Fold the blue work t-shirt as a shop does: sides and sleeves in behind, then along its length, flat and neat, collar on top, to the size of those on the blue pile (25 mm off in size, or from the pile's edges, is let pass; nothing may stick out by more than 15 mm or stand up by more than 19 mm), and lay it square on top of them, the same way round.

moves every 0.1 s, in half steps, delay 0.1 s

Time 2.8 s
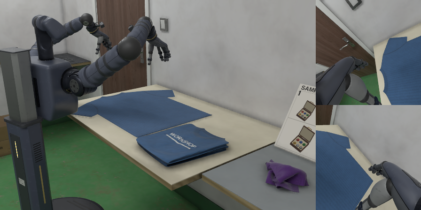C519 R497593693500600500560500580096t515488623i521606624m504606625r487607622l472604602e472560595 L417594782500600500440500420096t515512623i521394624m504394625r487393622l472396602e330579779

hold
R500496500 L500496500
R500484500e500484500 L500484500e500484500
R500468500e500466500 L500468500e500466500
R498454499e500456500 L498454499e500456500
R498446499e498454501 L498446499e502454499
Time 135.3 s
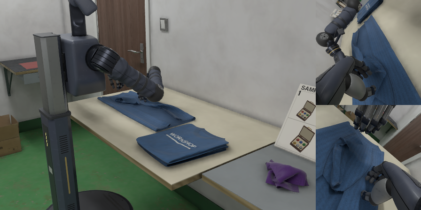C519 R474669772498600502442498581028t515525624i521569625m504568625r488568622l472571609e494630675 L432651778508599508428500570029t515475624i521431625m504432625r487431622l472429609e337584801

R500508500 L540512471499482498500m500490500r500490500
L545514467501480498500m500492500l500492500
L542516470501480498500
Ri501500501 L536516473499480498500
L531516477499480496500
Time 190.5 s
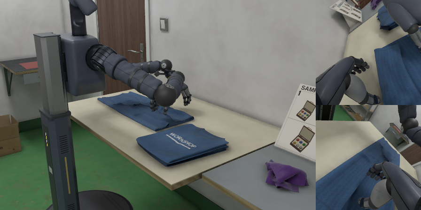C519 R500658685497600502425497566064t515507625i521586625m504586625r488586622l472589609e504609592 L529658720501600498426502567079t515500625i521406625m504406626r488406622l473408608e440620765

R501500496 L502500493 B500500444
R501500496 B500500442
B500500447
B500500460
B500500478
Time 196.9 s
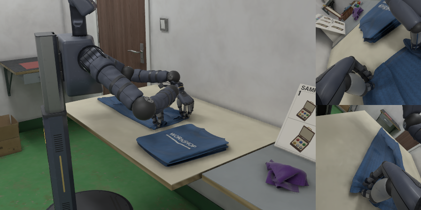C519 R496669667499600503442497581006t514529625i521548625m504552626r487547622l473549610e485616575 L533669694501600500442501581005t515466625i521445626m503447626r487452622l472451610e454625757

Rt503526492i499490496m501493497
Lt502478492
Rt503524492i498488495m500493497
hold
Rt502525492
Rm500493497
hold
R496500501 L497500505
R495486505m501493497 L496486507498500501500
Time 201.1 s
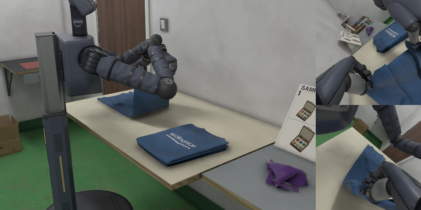C519 R473617699502600498442503581003t515532626i523549625m503550626r487548622l473549610e510604617 L510617726509599488443515581003t515464625i521445626m504447627r487452622l472451610e436612791

R460462557 L458460557495500497500
R458468557499500498500 L458468557495500497500
R458474557499502498500 L460476559495500497500
R458478559498500499500 L460480559495500497500
R458482559498500499500 L458482557495500497500
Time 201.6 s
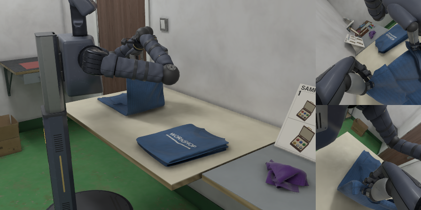C519 R462608715503600496442505581003t515532626i523549625m503550626r487548622l473549610e511594641 L499608742512598484443520580003t515463625i521445626m504447627r487452622l472451610e422609801

R458488559499500498500 L456486558495500497500
R458492557499500498500 L458492559495500497500
R460500557499500498500 L460500559
R460508557499500498500 L460508557498500499500
R460518557e477472554 L458518557496500499500
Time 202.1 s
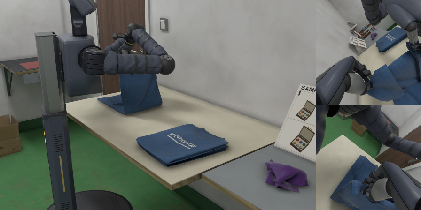C519 R450606731505600494442508581003t515532626i523549625m503550626r487548622l473549610e506589660 L488605758515597480444525579003t515463625i521445626m504446627r487452622l472451610e404608807

R458526557500500500500e481454545 L458526557496500499500
R460534557500500500500e479450543 L458534559497500497500
R462538552e480458539 L461538554497500497500
R477524531500500500500e486478525 L478524533
Re496494507 L494508510
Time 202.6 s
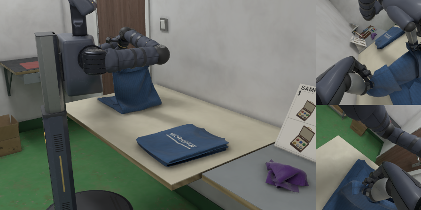C519 R439614746506600492442510581003t515532626i523549625m503550626r487548622l473549610e501578671 L476614773517596476444530578003t515463625i521445626m504446627r487452622l472451610e386607808

R503500497r500499499
hold
hold
hold
R499498502 L498500501
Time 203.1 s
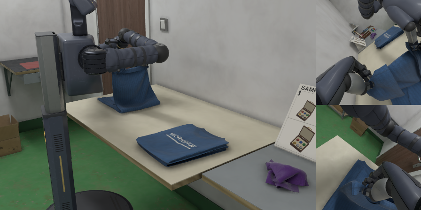C519 R439615746505600492442509581003t515532626i523549625m503550626r487548622l473549610e501578670 L476614774517596476444529578003t515463625i521445626m504446627r487452622l472451610e386607808

hold
L499498498
hold
hold
hold
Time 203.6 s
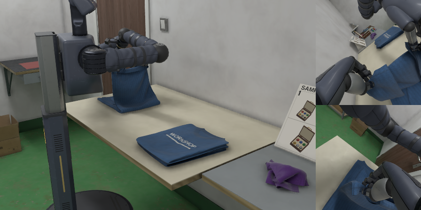C519 R439614747505600492442509581003t515532626i523549625m503550626r487548622l473549610e501578671 L476614774517596476444529578003t515463625i521445626m504446627r487452622l472451610e386607808

hold
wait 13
R501500498500502500500 L501500498 B500500501
B500500502
L503498497500502500500 B500500504
R502500499 L503498497 B500500506
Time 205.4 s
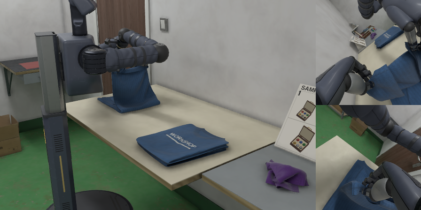C519 R439614747505600492442509581003t515532626i523549625m503550626r487548622l473549610e501578671 L476614774517596476444529578003t515463625i521445626m504446627r487452622l472451610e386607808

R504500499 L505500496 B500500508
R505500496500502500500 L507500494500502500500 B500500509
R507498494500504500500 L508500492 B500500510
R509498494500504500500 L512500491500504500500 B500500512
R511500493499504498500 L514498490500504500500 B500500513
